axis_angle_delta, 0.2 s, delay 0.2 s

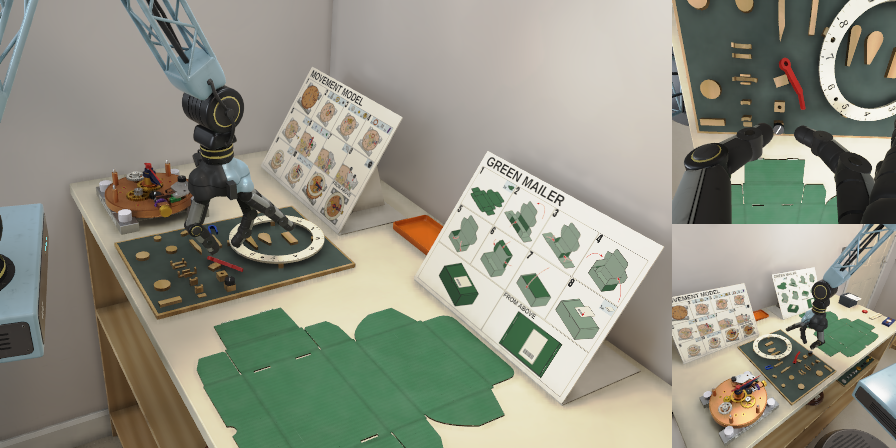R 493 184 105, 5 3 -100, 97 22 6, 25, tips 0 -25 176, 30 125 157, 0 23 178, -30 124 157. Base. Camera 290 -1028 804, 29 83 -47, 95 -31 5

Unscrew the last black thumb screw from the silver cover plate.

position: -0.9 9.9 0.4; rotation: -0.04 0.07 -1.00 15.7; gripper: 2.5; thumb: 0.0 -0.1 0.0; index: 0.0 0.0 0.0; middle: 0.0 -0.1 0.0; ring: 0.0 0.0 0.0
base: 0.0 0.0 0.0
